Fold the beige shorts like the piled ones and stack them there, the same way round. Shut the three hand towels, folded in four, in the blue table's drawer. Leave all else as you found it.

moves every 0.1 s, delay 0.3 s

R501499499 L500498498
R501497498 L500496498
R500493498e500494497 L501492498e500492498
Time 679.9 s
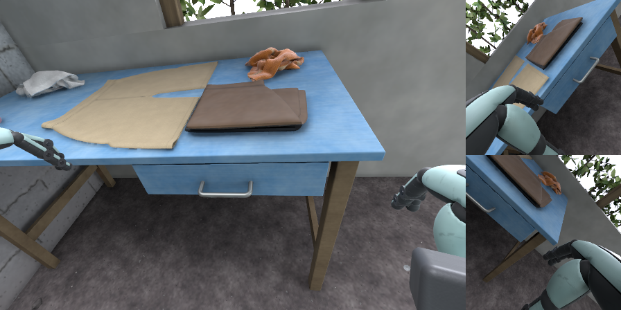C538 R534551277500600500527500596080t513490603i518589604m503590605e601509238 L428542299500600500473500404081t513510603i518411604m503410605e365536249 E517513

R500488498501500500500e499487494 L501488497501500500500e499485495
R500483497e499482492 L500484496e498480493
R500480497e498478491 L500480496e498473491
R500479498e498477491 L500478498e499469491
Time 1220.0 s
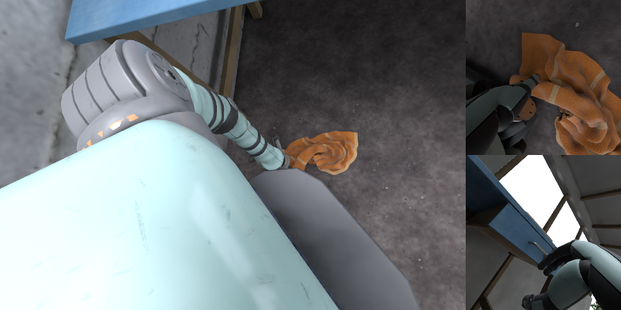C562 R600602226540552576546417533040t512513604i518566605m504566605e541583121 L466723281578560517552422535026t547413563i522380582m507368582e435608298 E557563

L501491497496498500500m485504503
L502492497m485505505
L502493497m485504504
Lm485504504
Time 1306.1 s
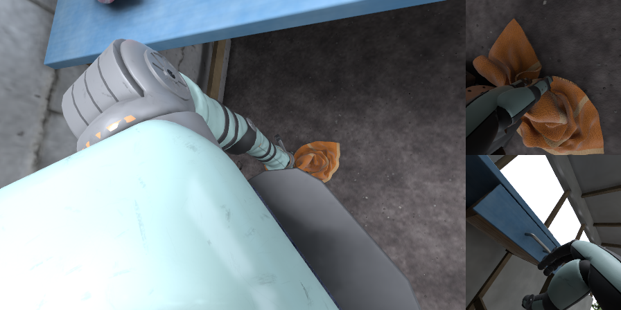C562 R600602226540552576546417533040t512513604i518566605m504566605e540584121 L468730285575560527549421537041t558427573i528377578m507368581e445612284 E557563

L501496499m494501502
L501496499499499499500m493501503
L501495499
L500494499499499499500m493502504
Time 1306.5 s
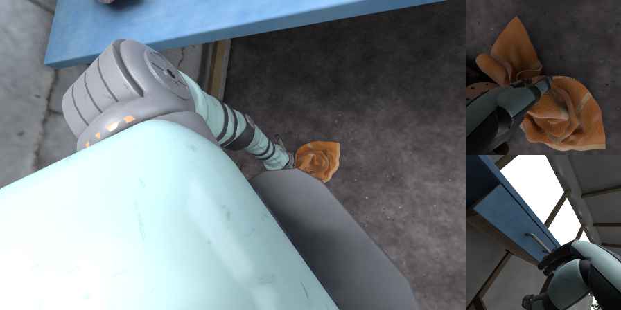C562 R600602226540552576546417533040t512513604i518566605m504566605e540583121 L468729285577559525548421539042t558427573i528377578m508367580e444612287 E557563

L501492499m493503504
L501491499
L501491499499499499500
L501491499
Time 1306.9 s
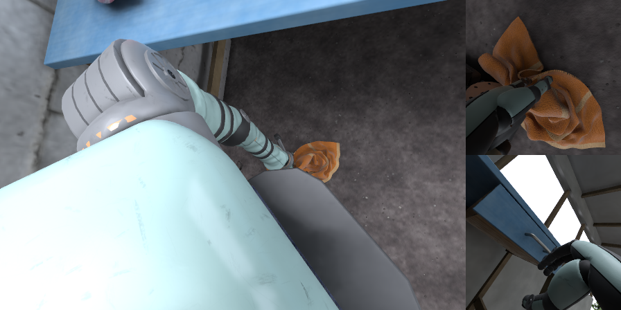C562 R600602226540552576546417533040t512513604i518566605m504566605e540583121 L468727285577559525548422540041t558427573i528377578m505368582e440611290 E557563

L500490499
L500491499498499499500m494500499
L500494499m494499498
Lm494498497
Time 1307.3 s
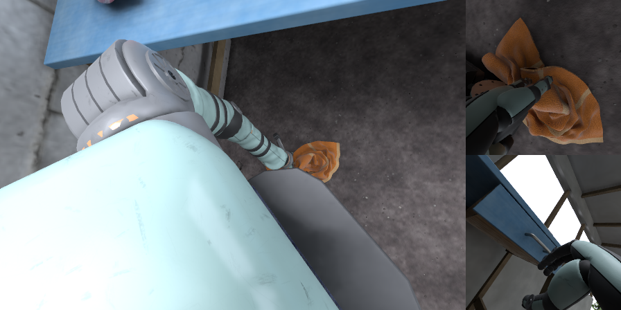C562 R600602226540552576545417533040t512513604i518566605m504566605e540583121 L468724285577559525547421540040t558427573i528377578m505370585e437609295 E557563

Lm493498495
Lm493497494
Lm493497494
Lm493497493
L500495498m492496492
L500492498
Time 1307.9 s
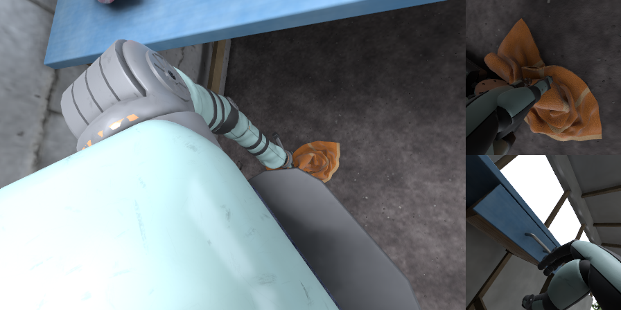C562 R600602226540552576546417533040t512513604i518566605m504566605e540584121 L468723285577558525546421540040t558427573i528377578m506371585e436608296 E557563

L500492498m492496493
L500492498m492496494
L500491498m491496495
L500491498
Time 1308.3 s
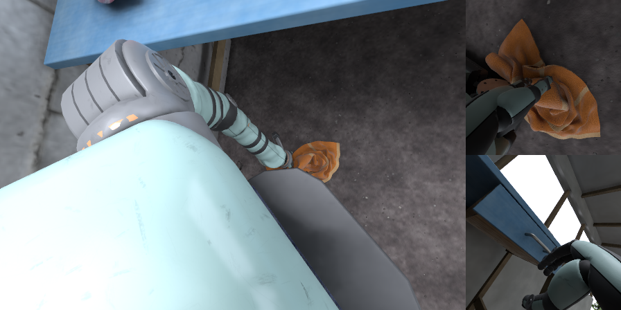C562 R600602226540552576546417533040t512513604i518566605m504566605e540584121 L469721285578558525546421540041t558427573i528377578m506369582e435607299 E557563

L499492498
L499492498m490498498
L500491498
L500492498m491499499
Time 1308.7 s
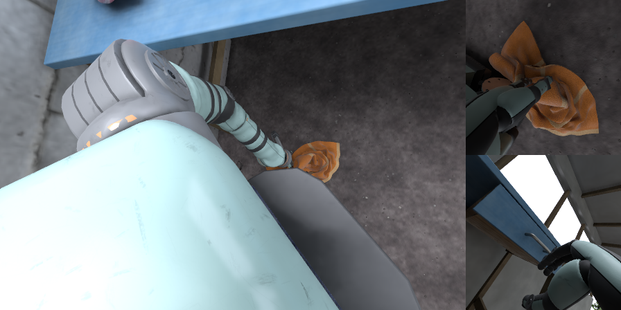C562 R600602226540552576546417533040t512513604i518566605m504566605e540584121 L469718285577558525546421540042t558427573i528377578m506367579e434606303 E557563

L500495498m491500500
hold
Lm492501501
Lm493501501
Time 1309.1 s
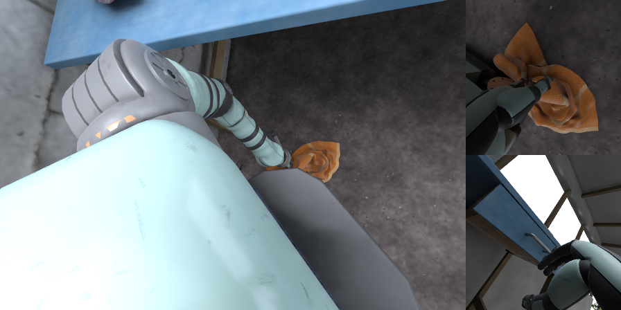C562 R600602226540552576546417533040t512513604i518566605m504566605e540584121 L468716285577559525547421540042t558427573i528377578m504366579e434604306 E557563

Lm501502502
Lt506509505i499501502
Lt507539520i495505506m500505506
Lt489572527i491510510m499514509
Lt456590515i491511509m498519509
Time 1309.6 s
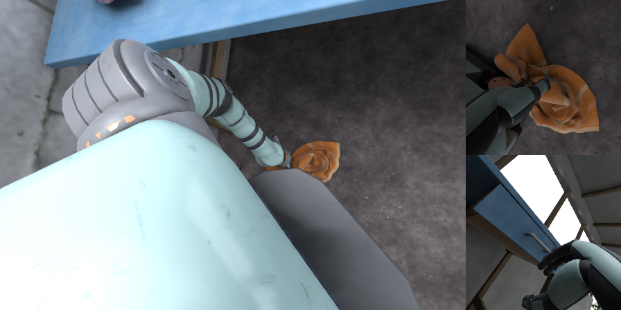C562 R600602226540552576546417533040t512513604i518566605m504566605e540584121 L468716284577559524547422541043t559428573i528377578m505368581e434604306 E557563

Lt452572502i494508506m499514505
Lt461544489m499506500
Lm500504500
Lt495508494
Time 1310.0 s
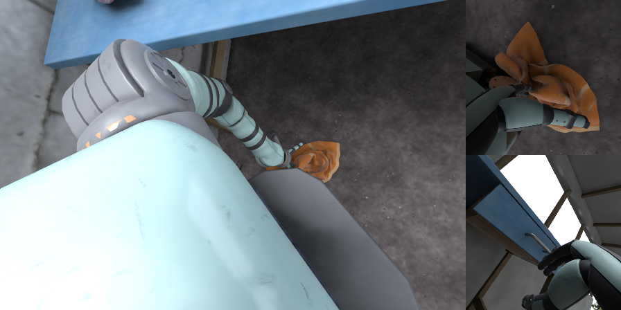C562 R600602226540552576546417533040t512513604i518566605m504566605e540584121 L469716284577559525546422542081t532513600i519389589m504385591e434604306 E557563

Lt497503497
Lt498501498m500501500
L499498502
L499498504
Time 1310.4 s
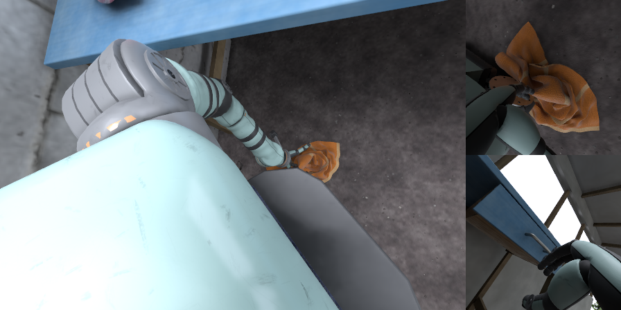C562 R600602226540552576546417533040t512513604i518566605m504566605e540584121 L468716284577559525546422542081t515531590i518390590m504389591e433604306 E557563

L499498507
L498497511
L497497513
L496498514
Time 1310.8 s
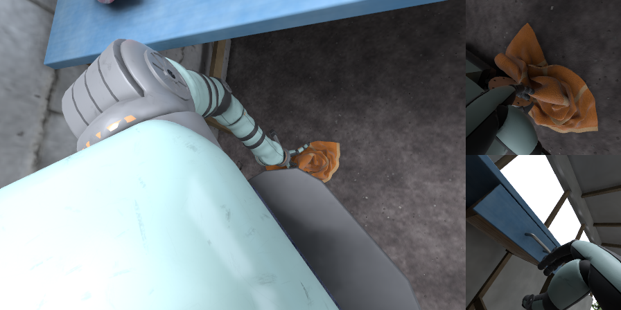C562 R600602226540552576546417533040t512513604i518566605m504566605e540584121 L468715286577559525546422542081t513531589i518390590m504390591e433604307 E557563

L496498514
L497497514
L497497512
L497498508
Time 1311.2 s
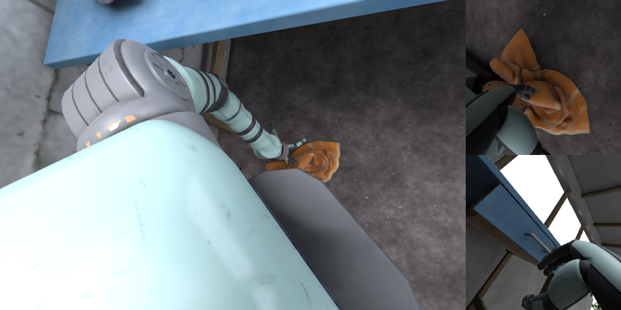C562 R600602226540552576546417533040t512513604i518566605m504566605e540583121 L467715292577559525546422542081t513531589i518390590m504390591e431602310 E557563

L498498505
hold
hold
L500499500
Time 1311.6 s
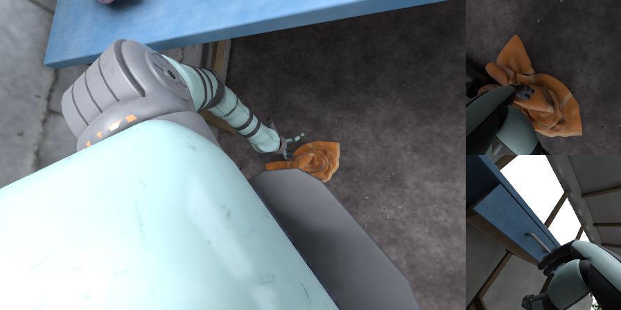C562 R600602226540552576545417533040t512513604i518566605m504566605e540583121 L466714296577559525546422542081t513531589i518390590m504390591e430601311 E557563

hold
B500496500
B500485500
B500471500
B500462501
B500464501
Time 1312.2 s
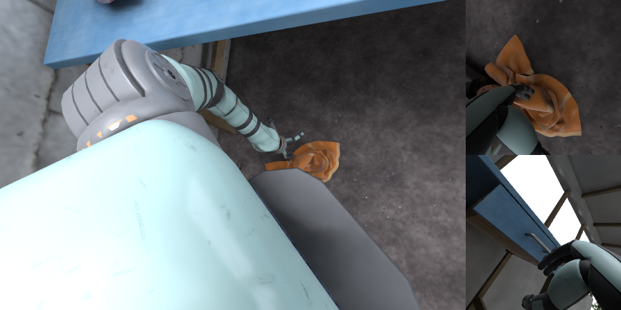C562 R600602226540552576545417533040t512513604i518566605m504566605e541583121 L466715296577559525546422542081t513531589i518390590m504390591e430601310 E557563

B500476500
B503490500
B514499500
B527501500
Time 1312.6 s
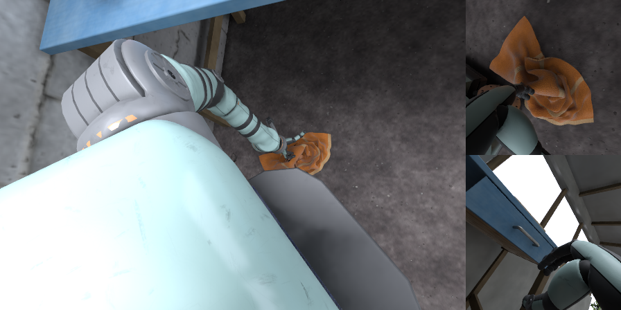C562 R600602226540552576546417532040t512513604i518566605m504566605e540584122 L465714297577559525547422541081t513531589i518390590m504390591e430601312 E557563

B535500500
B532500500
B519500500
hold
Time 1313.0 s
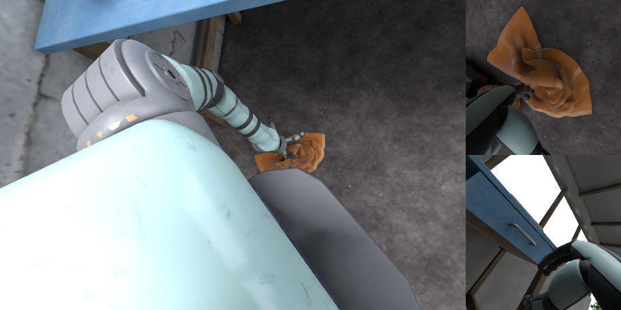C562 R601602226540552575545417533040t512513604i518566605m504566605e543584123 L467715296577559525546422542081t513531589i518390590m504390591e433601312 E557563

hold
hold
hold
hold
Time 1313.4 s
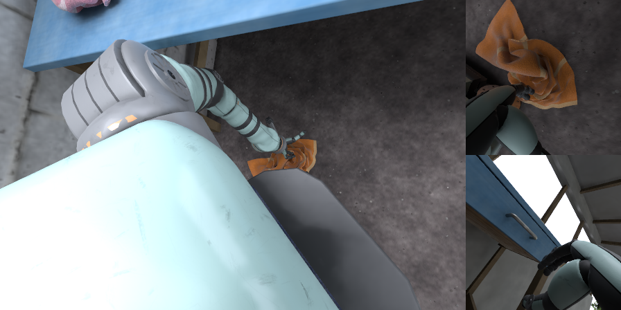C562 R600602226540552576545417533040t512513604i518566605m504566605e540583121 L466714296577559525546422542081t513531589i518390590m504390591e430600311 E557563

hold
hold
hold
hold
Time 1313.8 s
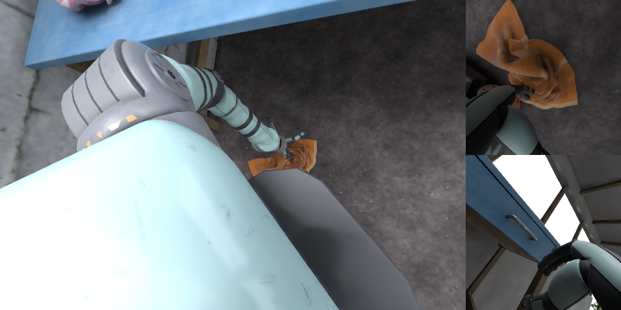C562 R600602226540552576546417533040t512513604i518566605m504566605e540583121 L466714296577559525546422542081t513531589i518390590m504390591e430600311 E557563

L498499499502498501500
L496500498504497503500
L496500498505496504500
L496499498505496504500
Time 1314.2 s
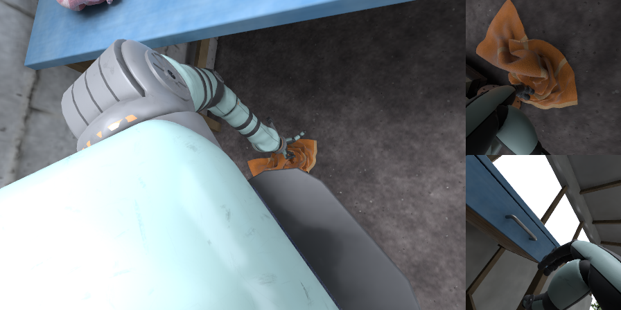C562 R600602226540552576546417533040t512513604i518566605m504566605e540583121 L466714296576559526546422541081t513531589i518390590m504390591e430601311 E557563

L496499497505496504500
L496499497505496504500
L496499498505496504500
L496499499504496504500
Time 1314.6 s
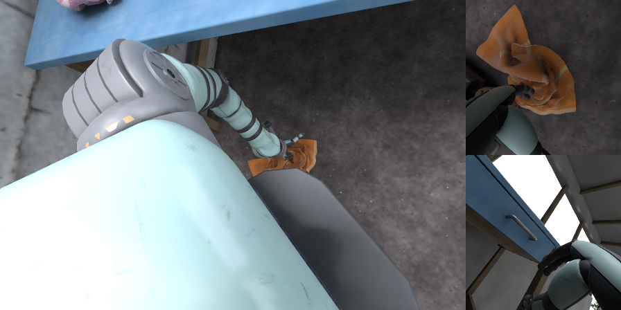C562 R600602226540552576546417533040t512513604i518566605m504566605e540583121 L463715296571561535549421538081t513531589i518390590m504390591e433602311 E557563

L497499500502494502500
L497499501501492501500
L496499503500492500500
L497499503500492499500
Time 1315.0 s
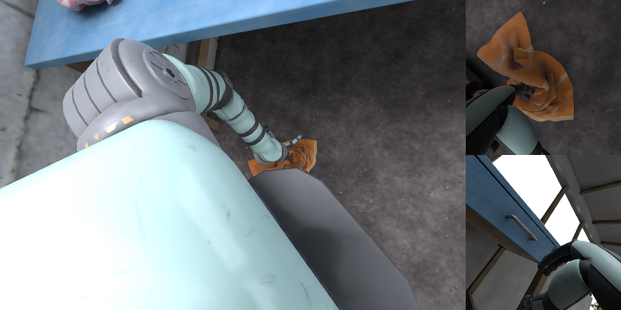C562 R600602226540552576546417533040t512513604i518566605m504566605e540583121 L462715295565562543550422537081t513531589i518390590m504390591e434603309 E557563

L496499502500492500500
L496499502500492500500e501500500
L496499503500492500500
L497499503500492500500
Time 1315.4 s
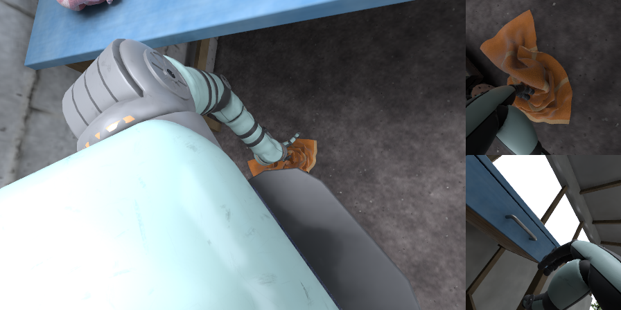C562 R600602226540552576546417533040t512513604i518566605m504566605e540584121 L460715297559562551545422543081t513531589i518390590m504390591e433603309 E557563

L496499502500492499500
L496499501500492499500
L496498502500492500500
L496498502499492500500
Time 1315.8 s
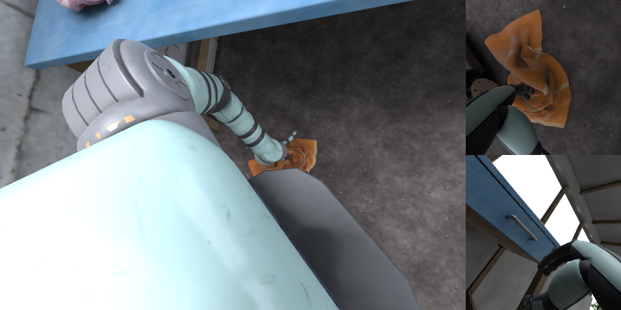C562 R600602226540552576545417533040t512513604i518566605m504566605e540583121 L458715298553562558539422548081t513531589i518390590m504390591e432603308 E557563

L496499502500492500500
L496499501500492500500
L496499501500492500500
L496499502500492499500
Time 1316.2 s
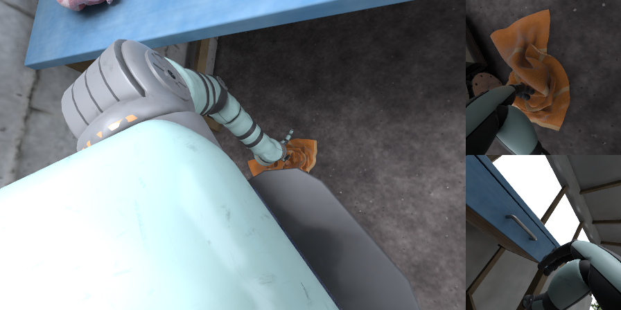C562 R600602226540552576546417533040t512513604i518566605m504566605e540583121 L456715299545562564532422553081t513531589i518390590m504390591e431603307 E557563

L496499501500492499500
L495499501500492500500
L495499501500492500500e502500501
L496499501500492500500e502500501
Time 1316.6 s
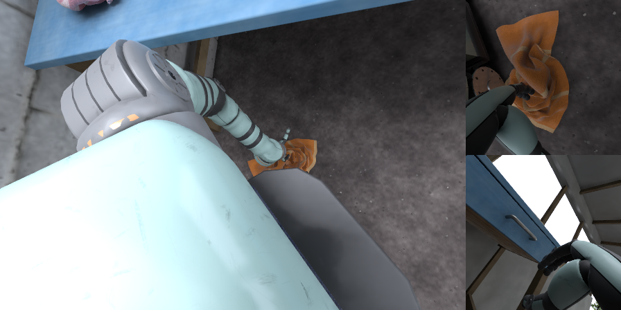C562 R600602226540552576546417533040t512513604i518566605m504566605e540583121 L454715300537562569525422557081t513531589i518390590m504390591e430603306 E557563

L496499501500492500500
L495499500499492500500
L495499501499492500500
L496499501500493500500
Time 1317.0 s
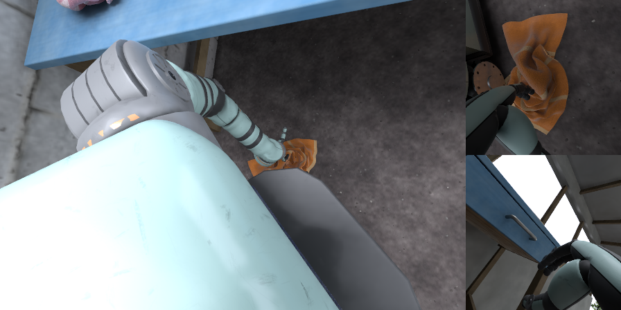C562 R600602226540552576546417533040t512513604i518566605m504566605e540583121 L452715301528562573518422560081t513531589i518390590m504390591e429603306 E557563

L498499500500496500500
L499498500
hold
hold
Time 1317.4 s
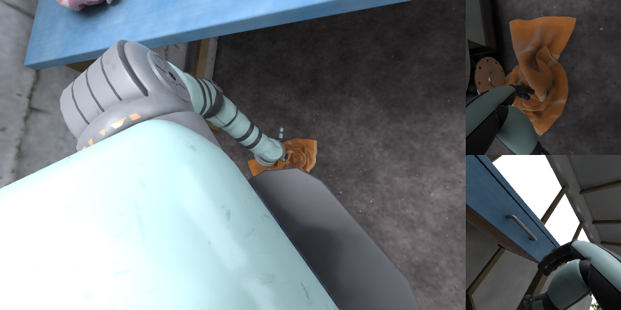C562 R600602226540552576546417533040t512513604i518566605m504566605e540583121 L450715301521563575512422562081t513531589i518390590m504390591e428603306 E557563

L498499500500496499500
L496499500500493499500
L496499499500492500500
L496499499500492500500
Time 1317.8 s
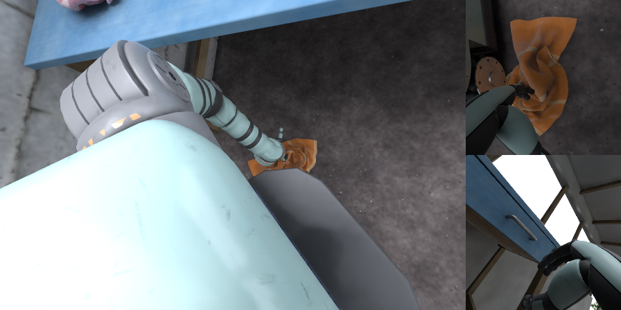C562 R600602226540552576546417533040t512513604i518566605m504566605e540583121 L450715301519563575510422562081t513531589i518390590m504390591e428603306 E557563

L495499500500492500500
L495499500500492500500
L495499500500492500500
L496499499500492500500
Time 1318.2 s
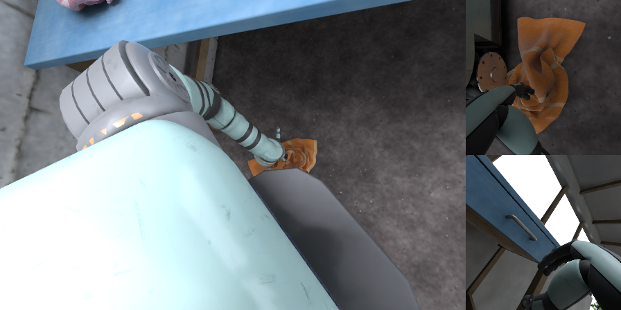C562 R600602226540552576545417533040t512513604i518566605m504566605e540583121 L447715301510563577502422563081t513531589i518390590m504390591e427603304 E557563

L496499499500492499500e501500499
L496499499500492499500
L496499499500492500500
L495499499500492500500
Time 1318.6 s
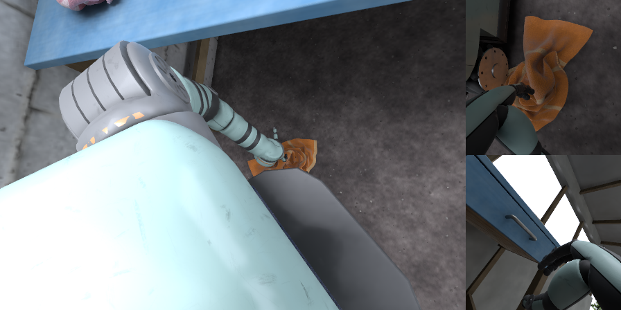C562 R600602226540552576546417533040t512513604i518566605m504566605e540583121 L445715301500563578494423563081t513531589i518390590m504390591e426603304 E557563

L496499499500492500500
L496499498499492500500
L496499498499492500500
L496499498500492500500
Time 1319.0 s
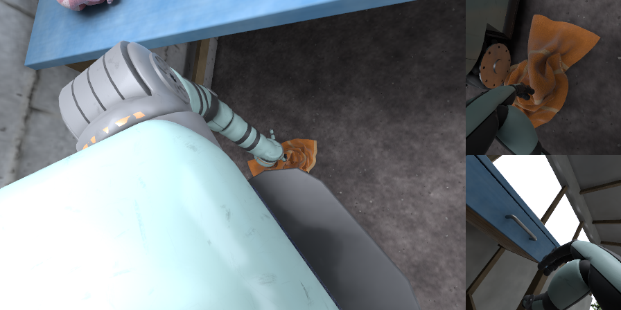C562 R600602226540552576546417533040t512513604i518566605m504566605e540584121 L443716301491563577486423562081t513531589i518390590m504390591e425603303 E557563

L496499498500492499500e495501494
L496499498500492499500e493501492
L496499497500492500500e495501493
L496499498500492500500e496501493
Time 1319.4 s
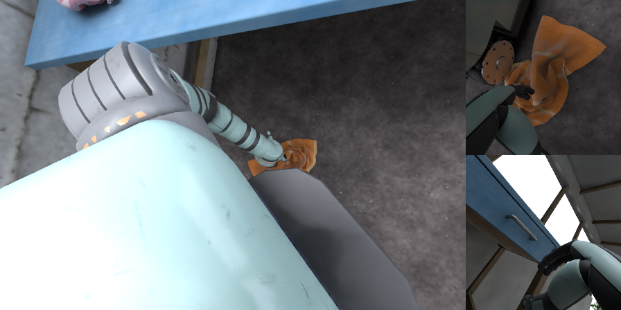C562 R600602226540552576546417533040t512513604i518566605m504566605e540584121 L441716300481564575478423560081t513531589i518390590m504390591e423603301 E557563

L496499498500492500500e495500493
L496499497500492500500e496500493
L496499497500493500500e496500493
L496499498500493499500e496500493
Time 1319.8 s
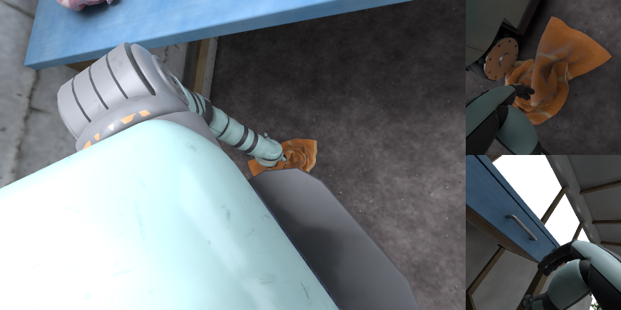C562 R600602226540552576545417533040t512513604i518566605m504566605e540584121 L439716299472564572471423557081t513531589i518390590m504390591e421603298 E557563

L497499497500492499500e496500493
L497499497500492500500
L497499497500492500500e497501492
L497499497500492500500
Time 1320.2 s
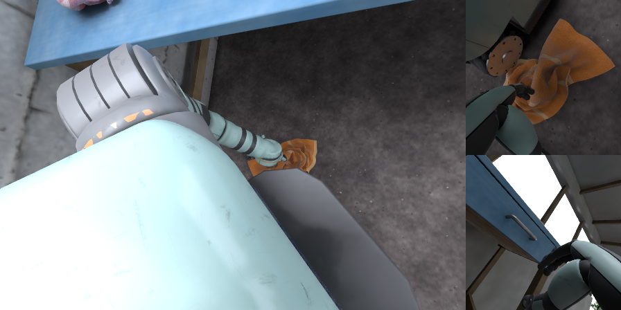C562 R600602226540552576546417533040t512513604i518566605m504566605e540584121 L437716298465564568464424554081t513531589i518390590m504390591e419603296 E557563

L497499498
hold
hold
hold
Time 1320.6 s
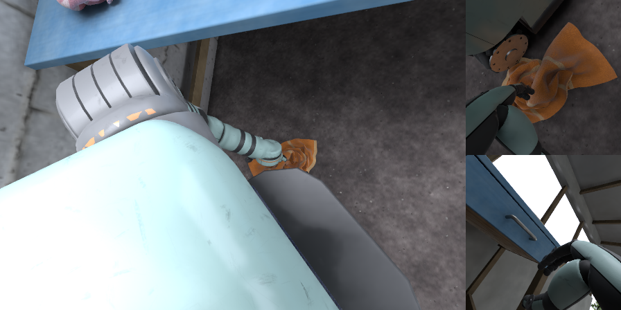C562 R600602226540552576545417533040t512513604i518566605m504566605e540584121 L436716296457564563459424550081t513531589i518390590m504390591e418604292 E557563

Le498500494
Le495501486
Le494501481
Le495501480
hold
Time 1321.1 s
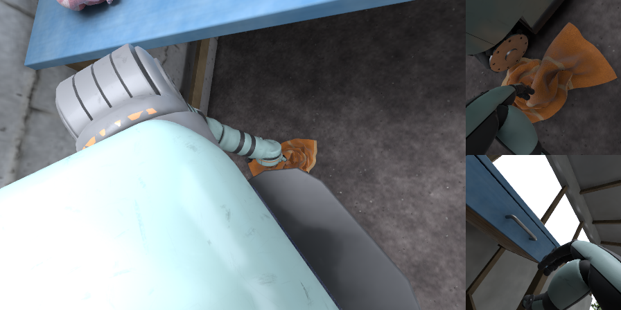C562 R600602226540552576546417533040t512513604i518566605m504566605e540584121 L436716296457564563459424550081t513531589i518390590m504390591e416604289 E557563

Le499500493
hold
hold
hold
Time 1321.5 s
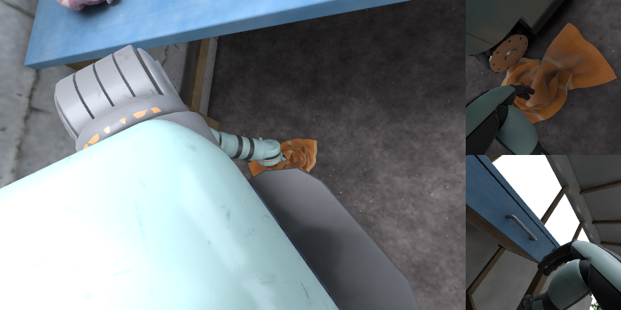C562 R600602226540552576546417533040t512513604i518566605m504566605e540584121 L436716296457564563459424550081t513531589i518390590m504390591e415604284 E557563

L500500498499502498500
L500502495498505497500
L501502494499505498500
L502501494499504499500
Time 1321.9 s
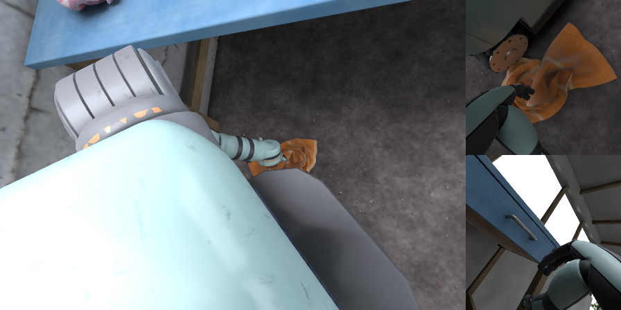C562 R600602226540552576546417533040t512513604i518566605m504566605e540584121 L436716296459565563458424551081t513531589i518390590m504390591e414604283 E557563

L503501495498504499500
L503502496498503499500
L502502496498503499500
L502502495497503498500
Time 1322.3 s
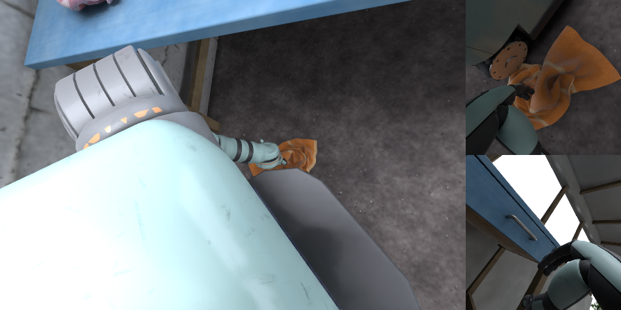C562 R600602226540552576546417533040t512513604i518566605m504566605e540584121 L437717293465568565461427555081t513531589i518390590m504390591e415604283 E557563

L503502495497503498500
L503502496497503498500
L503502496497504498500
L502502495498504498500
